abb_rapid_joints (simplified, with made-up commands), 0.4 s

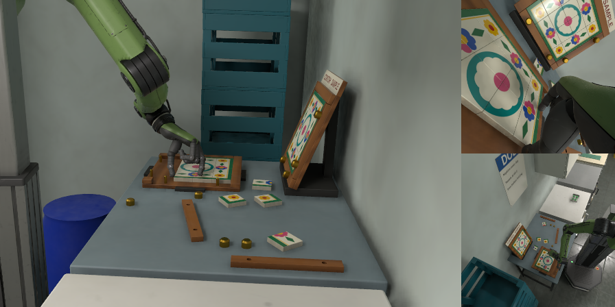R joints -26 36 97 -107 103, 131 -466 875, -45 1 -90, -26 -96 12, 42, tips 15 8 124, 14 85 125, 6 44 74, -10 40 66. Torso joints 883. Base. Camera -1105 -427 1283, 95 -12 -27, -12 -99 3
MoveAbsJ [-26.4,35.5,97.4,-107.2,103.3], v10, fine, tool0;
g_MoveTo 41.8;
Set_thumb [15.0,7.6,124.1];
Set_index [14.4,85.3,125.2];
Set_middle [6.1,43.6,74.3];
Set_ring [-9.8,40.0,66.3];
Set_torso [883.1];
Set_base [0.0,0.0,0.0];

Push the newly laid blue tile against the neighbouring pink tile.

MoveAbsJ [-26.7,35.3,98.7,-108.5,103.3], v20, fine, tool0;
g_MoveTo 41.4;
Set_thumb [15.3,7.9,124.2];
Set_index [14.4,85.5,125.2];
Set_middle [6.1,43.7,74.1];
Set_ring [-9.8,40.7,66.4];
